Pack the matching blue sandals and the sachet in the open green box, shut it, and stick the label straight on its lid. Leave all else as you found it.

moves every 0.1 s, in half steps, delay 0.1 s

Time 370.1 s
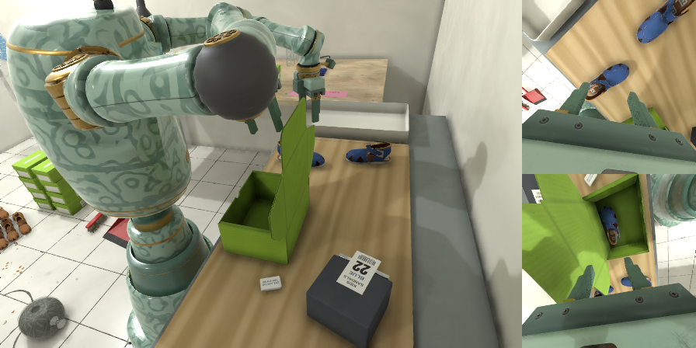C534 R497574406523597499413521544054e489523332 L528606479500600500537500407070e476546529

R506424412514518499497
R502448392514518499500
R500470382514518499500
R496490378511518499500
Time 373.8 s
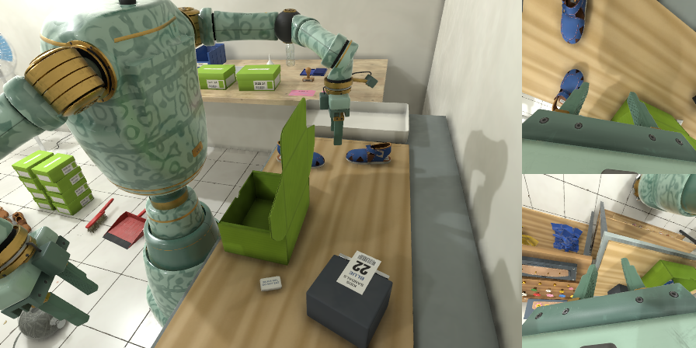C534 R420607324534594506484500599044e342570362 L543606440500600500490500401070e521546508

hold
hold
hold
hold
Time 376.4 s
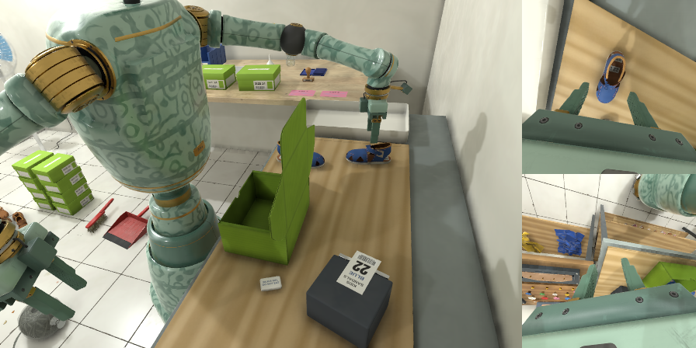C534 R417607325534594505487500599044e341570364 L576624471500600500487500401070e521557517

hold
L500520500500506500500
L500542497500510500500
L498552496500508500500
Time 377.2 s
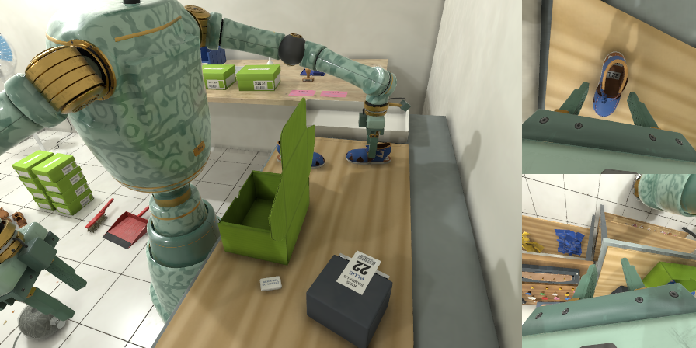C534 R417607325534594505487500599044e341570364 L576639470499600500481500402070e519565510

L500516500
L500506500
hold
hold
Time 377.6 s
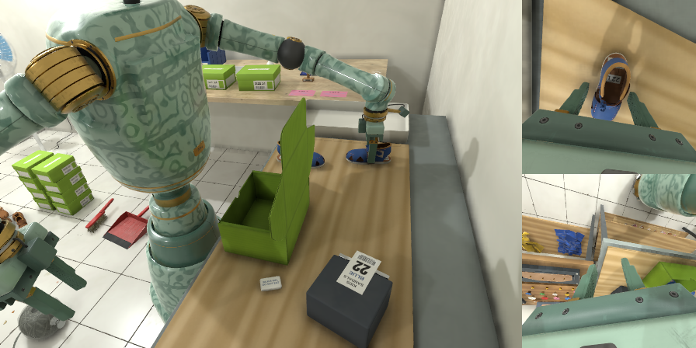C534 R417607325534594505487500599044e341570364 L576641470500600500481500402070e518566509

L499498501500500500460
L499498501500500500460
L500500500500500500460
L500500500
L500500500500500500460
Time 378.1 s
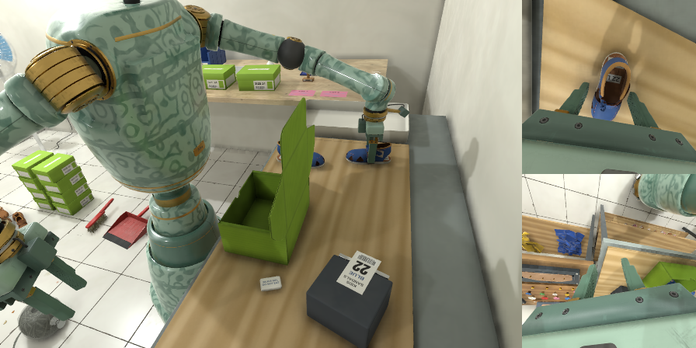C534 R417607325534594505487500599044e341570364 L576641470500600500481500402053e518566509

L499498501500500500490
L499498501500500500490
L500498500500500500490
L500500500500500500490
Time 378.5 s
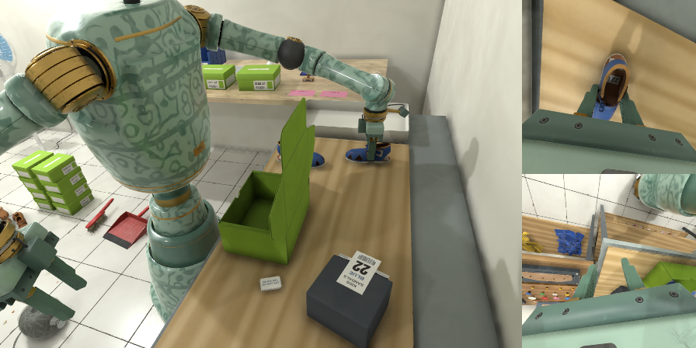C534 R417607325534594505487500599044e341570364 L576641470500600500481500402037e518566509

L500498500500500500490
L500498500500500500490
L500498500500500500490
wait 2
R528506514e503484481 L494468500
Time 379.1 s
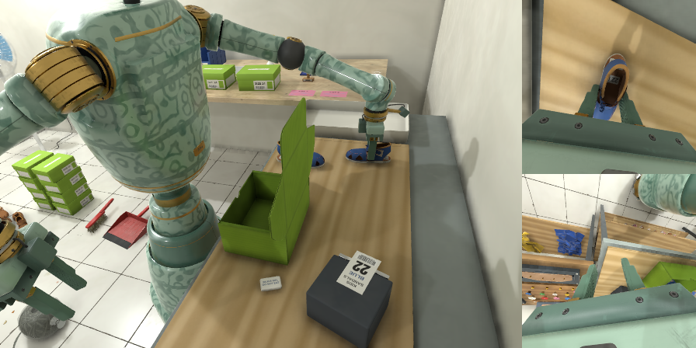C534 R417607325534594505487500599044e341570364 L576641470500600500481500402036e518566508

R558514528e513482464 L484436499500502500500
R582522538e530492449 L458416502500508500500
R595524544e545502438 L426414501499518501500e503452593
R600526547e558502429 L400422502499534501500
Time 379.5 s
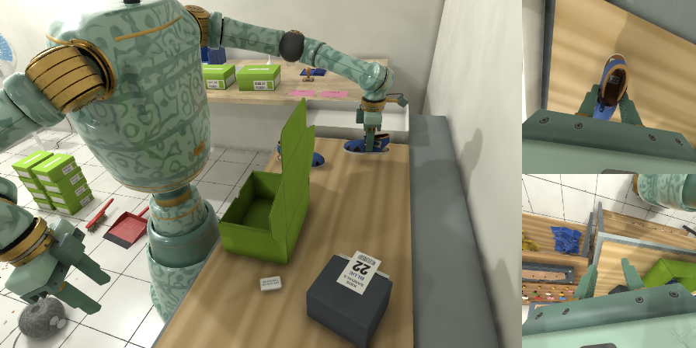C534 R430611331533594505487500599044e347568354 L570628470501600500477501403036e520558524

R603526546e570478415 L388436499500546503500
R603526546e585442402 L381448496500554503500
R603526546e606408393 L378458490502560504500
R600526547e632392400 L376466483502566504500
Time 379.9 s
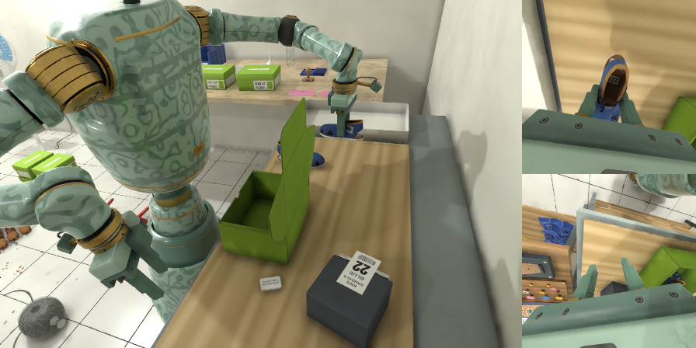C534 R452617340533594504487500599044e365556333 L547615470501600500445500416036e518552537

R600526547 L377472476500570503500
R602524548e668418449 L380478460500574503500
R600524547e661454475 L385484446500574503500
R593530546e637496493 L395490428500572503500
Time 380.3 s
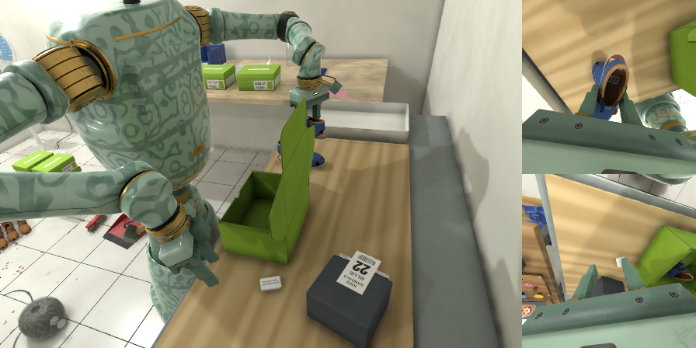C534 R473623349533594504487501599044e399539320 L522610463501600500411501454036e519552534

R580530539e602520503 L406494413499568501500
R548524524e555524504 L419500401499562501500
R519514509e521516503 L431502393500554500500
R504506501e504508501 L442504387500546500500
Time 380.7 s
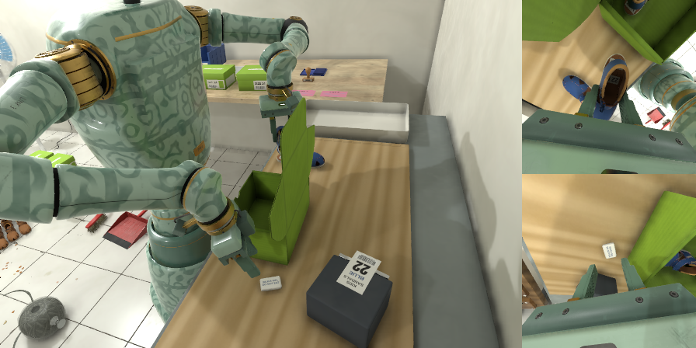C534 R487628356533594504487500599044e413542321 L505610448500600500400500495036e521554518

L449504383499540499500
R500498500 L458506379497532500500
L462506380497526500500
L465506386497518500500e456518393
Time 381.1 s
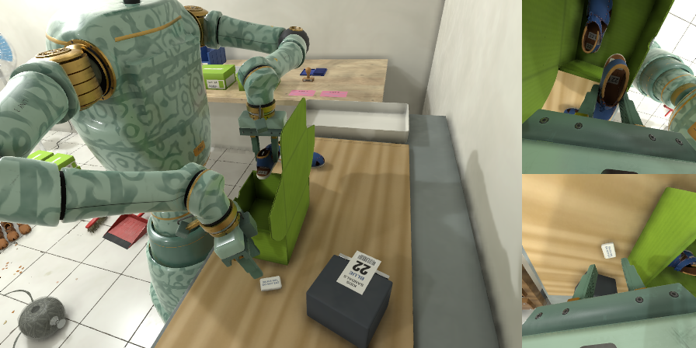C534 R487629356534594504487500599044e414543321 L493611423500600501403500525036e518556491

L470506398
L481504435499502499500
L493500469
hold
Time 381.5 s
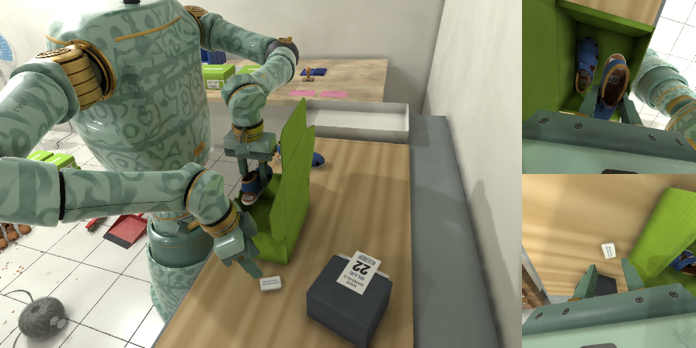C534 R487629356534594504487500599044e414543321 L487612403500600501406500533036e509558472

hold
hold
hold
R509532502 L499530499500500500507
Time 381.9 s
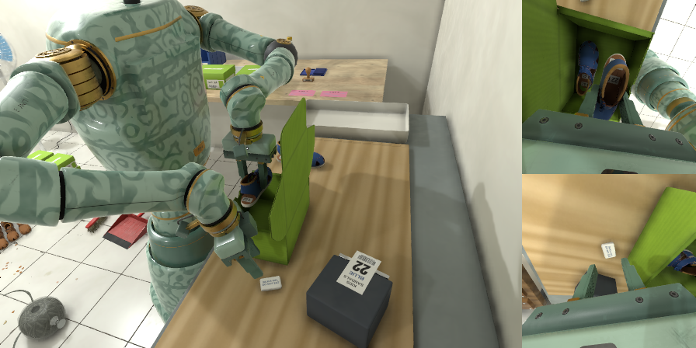C534 R487629356534594504487500599044e413543321 L487612402500600500406500533036e508558471

R517562505500500500496 L499564499
R520574505 L499584499
R520566505 L500584500
R512544505 L497572500499500499507
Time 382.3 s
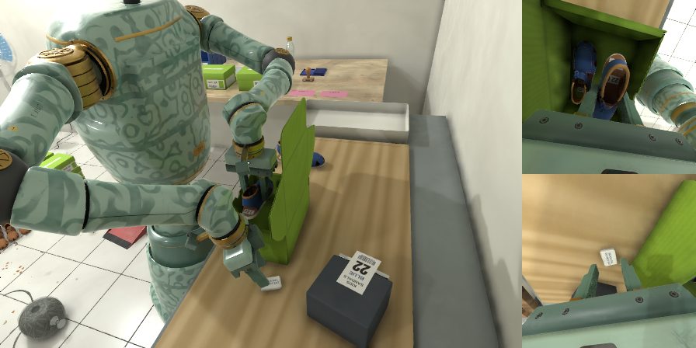C534 R491641356534594504487500599040e422549323 L487626402500600501406500533038e505569472

R506520502500500500497 L497556500
L497546500
R500500500500500500497 L499542501
L499526501
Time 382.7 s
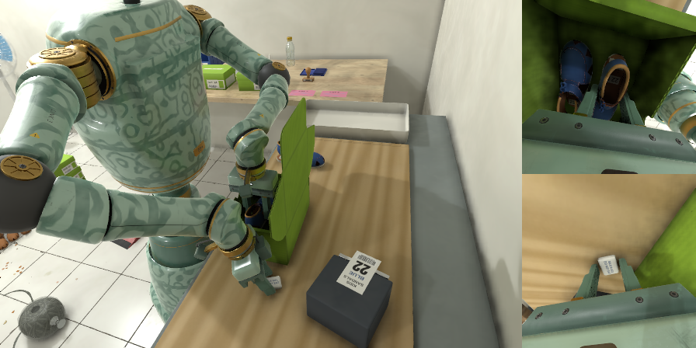C534 R492646357534594504487500599034e424551323 L486638402500600500406500533038e501575472

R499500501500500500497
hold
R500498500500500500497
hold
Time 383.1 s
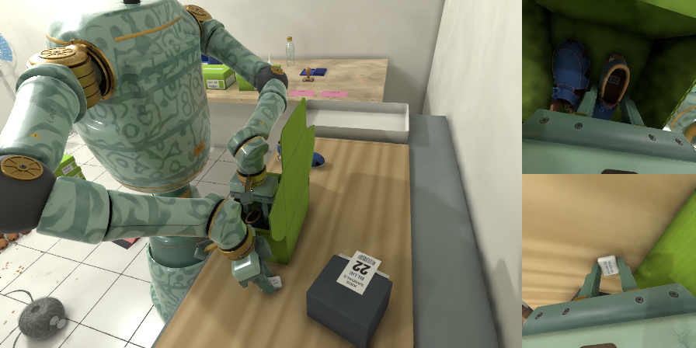C534 R492646357534594505487500599030e424551323 L486641402500600500406500533038e501576472

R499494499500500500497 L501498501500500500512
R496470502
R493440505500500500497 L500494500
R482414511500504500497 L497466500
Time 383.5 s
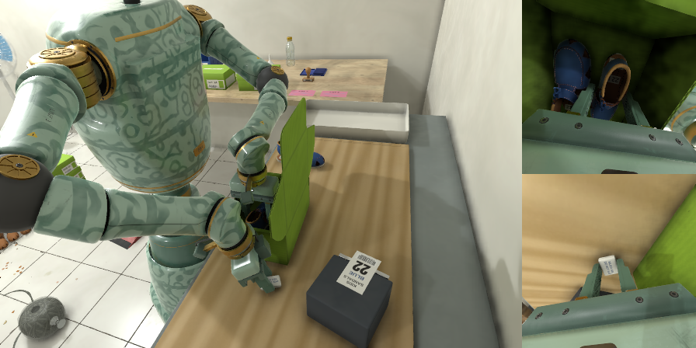C534 R492641357534594505487500599028e421548322 L487640402500600500406500533050e501575472

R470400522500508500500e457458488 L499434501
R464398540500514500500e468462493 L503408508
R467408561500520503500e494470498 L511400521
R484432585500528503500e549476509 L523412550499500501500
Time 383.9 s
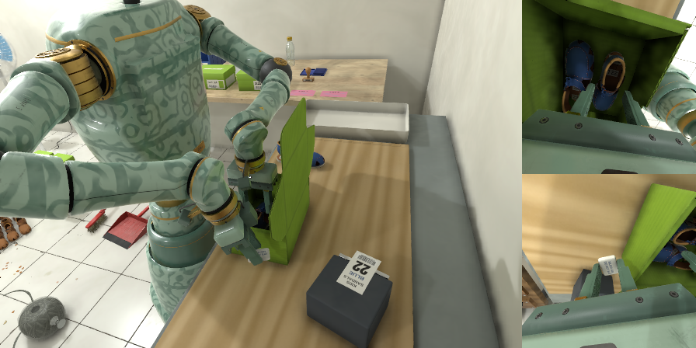C534 R486621363534594502495500600029e415541321 L487626403501600500406501533050e507565474

R502458603500530503500e603476525 L534432579499500501497e551464578
R515480615500530500497e637482544 L543452600497500503500e550478601
R518496618500530500500e648488565 L545468609497500503500e541486614
R517506617501528501500 L543476611497500503500e531490621
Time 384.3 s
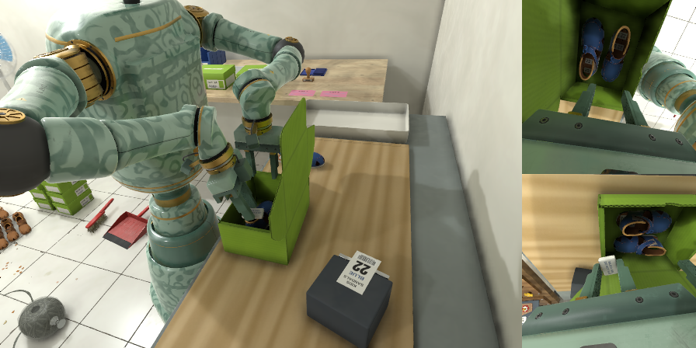C534 R487613385533594494516501599028e441537329 L495612419500600497406501533047e518560493

R514512617503524500500 L543480611497500503497e520492625
R509516610501518499500 L549482608497500503500e509494626
R507514597501512499500 L558484603496500502497
R504508562 L568488598497500503500
